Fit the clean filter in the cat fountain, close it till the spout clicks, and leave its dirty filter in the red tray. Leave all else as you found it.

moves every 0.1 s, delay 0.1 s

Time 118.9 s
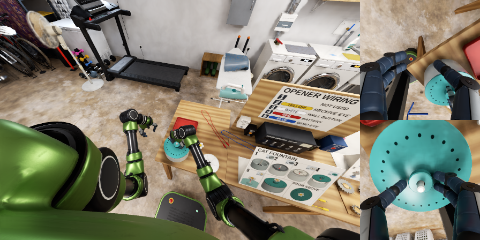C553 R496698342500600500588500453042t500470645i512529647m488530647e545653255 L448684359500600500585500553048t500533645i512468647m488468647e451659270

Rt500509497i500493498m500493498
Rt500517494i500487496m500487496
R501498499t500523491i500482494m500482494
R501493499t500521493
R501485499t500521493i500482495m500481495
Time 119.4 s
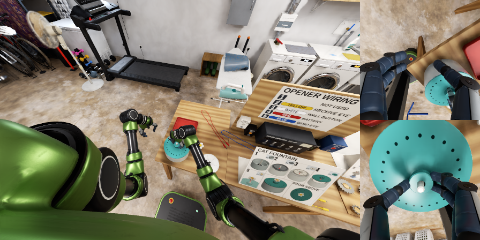C553 R496698342500600500588500453033t500475644i512525646m488526646e545653255 L448684358500600500585500553048t500533645i512468647m488468647e451659270

R500473499
R502464499500501500500 L502498498
R508463503500502500500m500481494 L510495495500502500500
R518469509500504500500 L521491492500504500500
R534477518500506500500 L537490487500507500500
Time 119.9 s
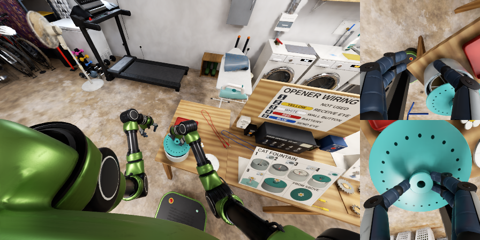C553 R498685344500600500587500451033t500475644i512525646m488526646e545652257 L451683358500600500586500551048t500533645i512468647m488468647e451659269

R548485526500509500500 L550492483500510500500
R558491531500510500500 L557496480500512500500
R561495533500511500500 L559499479500512500500
R561496534500511500500 L559501478500512500500
R560498534500511500500 L559503479500512499500
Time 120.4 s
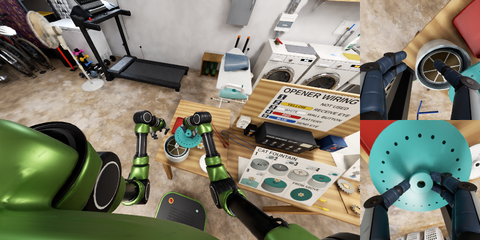C553 R521681357499600500579500439033t500475644i512525646m488526646e550650265 L474681350499600500593501537048t500533645i512468647m488468647e454659264

R560499534500511499500 L557506479500512499500
R560500533500511499500 L552509481500511499500
R560500534501511499500 L541511485500509499500
R561500534501511500500 L528512489500506499500
R560501534501511500500 L515509494
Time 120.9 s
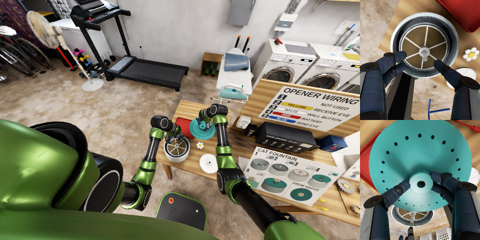C553 R547681373500600500567500426033t500475644i512525646m488526646e559644275 L495685343499600500598501522048t500533645i512468647m488468647e454659261

R560501533500510500500
R558501532500510499500
R555501531501510499500
R546501525501509499500
R534501518501507500500
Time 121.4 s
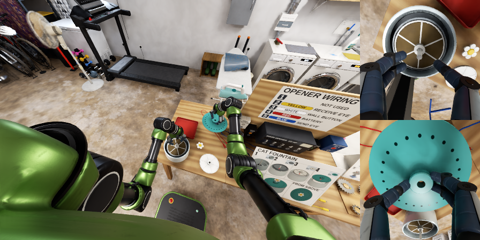C553 R572683387500600499555500417033t500475644i512525646m488526646e568634287 L496687342500600500598500521048t500533645i512468647m488468647e454659260

R519500510
R508499504
hold
hold
hold
hold
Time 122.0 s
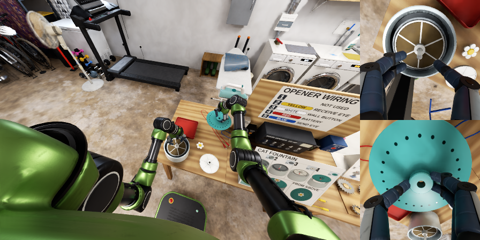C553 R577683390500600500553500415033t500475644i512525646m488526646e571631289 L496687342500600500598500521048t500533645i512468647m488468647e454659260

hold
R499498499 L500500500
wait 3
L500511498
L500524497
L500535497
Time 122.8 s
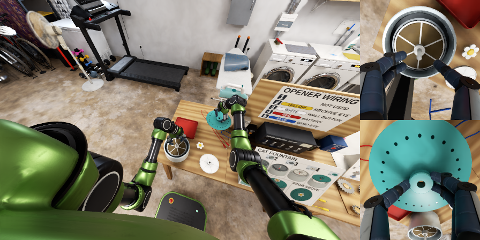C553 R577683390500600500553500415033t500475644i512525646m488526646e570631289 L496689342500600500598500521048t500533645i512468647m488468647e454659259

L500538498
L500533498
L500525498
L500514499
hold
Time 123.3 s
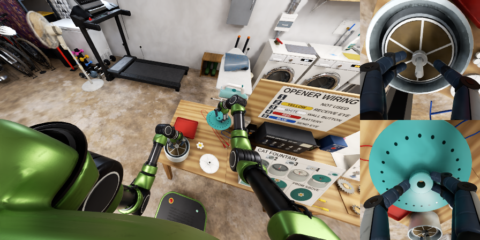C553 R577683390500600500553500415033t500475644i512525646m488526646e570631289 L496703342500600500598500521048t500533645i512468647m488468647e453659256

hold
hold
Lt500496500i500504500m500504500
Lt500488500i500512500m500512500
Lt500488500i500512500m500512500
Lt500488500i500513500m500513500
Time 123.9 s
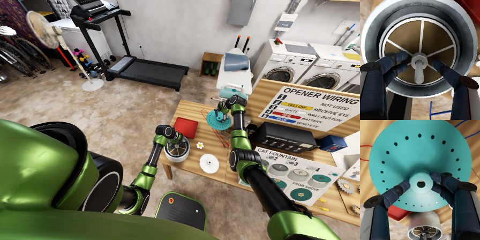C553 R577683390500600500553500415033t500475644i512525646m488526646e570631290 L496704342500600500598500521035t500526646i512475647m488475647e453659256

Lt500498499i500502499m500502499
Lt500491497i500507498m500507498
Lt500483493i500514495m500512495
Lt500478490i500518493m500517493
L500498499t500485494i500513495m500512496
